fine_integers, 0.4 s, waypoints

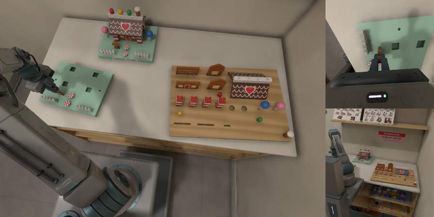R 428 399 84, 0 0 -100, 99 -13 0, 7. Base. Camera 144 -149 797, 34 5 -94, 13 -99 0
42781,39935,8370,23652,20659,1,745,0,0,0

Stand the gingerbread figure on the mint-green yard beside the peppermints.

42762,39858,7248,23543,20746,-129,0,3,1,3
